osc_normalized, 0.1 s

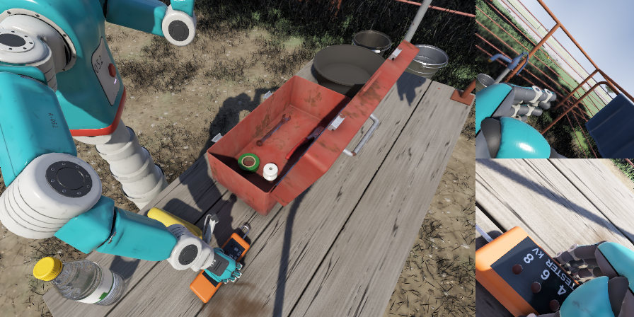R 318 -359 22, 3 36 -93, 75 -62 -22, 46, tips 10 2 82, 14 58 83, 2 58 83, -8 58 81, -18 56 72. L 423 131 537, 78 -61 17, -62 -78 7, 63, tips 10 8 81, 14 -69 82, 3 -70 83, -8 -70 80, -19 -69 68. Camera 356 -503 585, 1 60 -80, 100 -8 -5

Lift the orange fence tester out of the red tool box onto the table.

[0.000, 0.000, 0.000, 0.000, 0.000, 0.000, -0.62, 0.000, -0.012, 0.000, 0.000, 0.015, 0.000, 0.000, 0.014, 0.001, -0.001, 0.014, 0.000, 0.000, 0.012, 0.000, 0.000, 0.000, 0.000, 0.000, 0.000, 0.000, -1.00, 0.000, 0.000, 0.000, 0.000, 0.000, 0.000, 0.000, 0.000, 0.000, 0.000, 0.000, 0.000, 0.000, 0.000, 0.000]
